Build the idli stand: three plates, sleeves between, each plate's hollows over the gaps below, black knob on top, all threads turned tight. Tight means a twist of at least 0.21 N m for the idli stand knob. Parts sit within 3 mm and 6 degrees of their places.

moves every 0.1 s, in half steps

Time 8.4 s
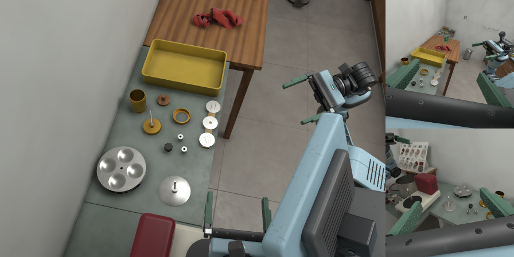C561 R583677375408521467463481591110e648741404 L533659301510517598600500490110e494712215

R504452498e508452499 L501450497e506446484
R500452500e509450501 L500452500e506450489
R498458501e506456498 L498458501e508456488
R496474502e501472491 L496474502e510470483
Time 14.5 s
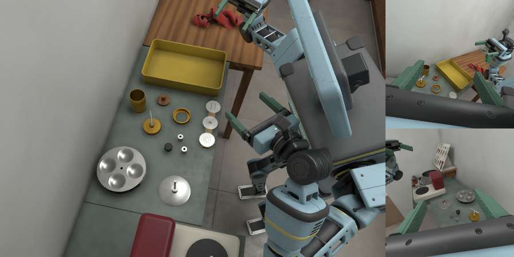C561 R537667442450521416414493550084e579728508 L539655358450526583584489554087e564700262

R459512422474482452460 L450598488485474439460
R456516421476482452460 L451602486481472439460
R460518424482484458460 L457598485480474446460
R464522428487486462460e500434520 L463590483480476452460
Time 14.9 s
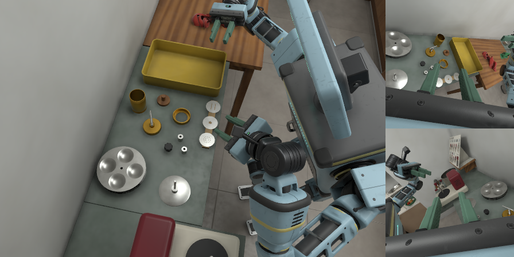C561 R529671424469521407412530536027e578720511 L528677355454558567561467572030e563699263

R466524434491490467466 L469580483481478458463
R467526447496494474500e491444510 L475568482482482468500
R471526456500496480500e472474494 L480558482484484476500
R473526457501496482500e452502479 L480558482484484476500
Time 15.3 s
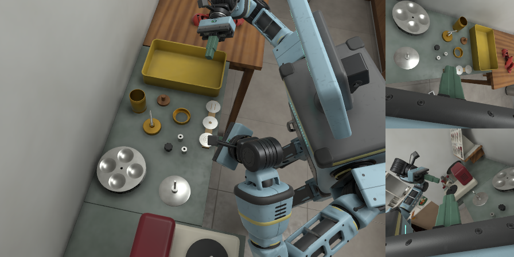C561 R522677413479524405417547530000e576708513 L523692351461576552542465584000e562698265

R468538444504498479500e433518463 L475568476479482476500
R461554427510498476500e418522448 L471582467475478476500
R455568419518502480500 L470590458473474477500
R455580417525508483500 L471592451472472484500
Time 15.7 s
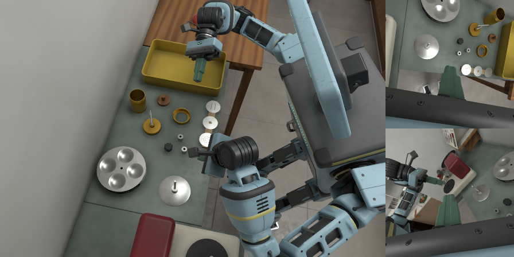C561 R515687399484533407425557533000e559712503 L517707345468589533524474593000e561700266

R454590421531516487500 L476588447473472492500
R457598427538522493500 L481580443474472500500
R458604435543528499500 L484572442476472510500
R458608441547534504500 L486566441479472517500
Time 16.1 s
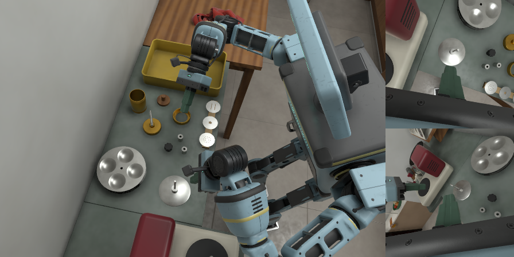C561 R504710381472560426437546562000e544713489 L512727331462593505501495600000e563704264

R459612448549540508500 L490558439483470522500
R460610456551546513500 L492552438487470527500
R465606463551550518500 L494546440491472530500
R470600469550550521500 L498540442494474533500
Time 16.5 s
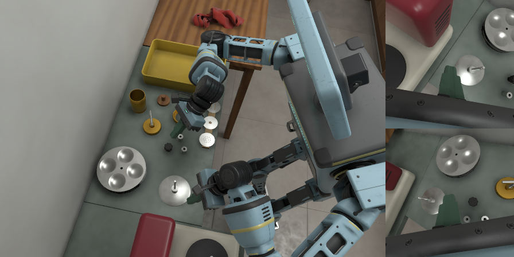C561 R497734371447577465460513591000e532714467 L511738318445583487479501598000e570710257

R478574479537540517500 L499526457496480528500
R490532491517520510500 L500510480497490514500
R499508503503506503500
hold
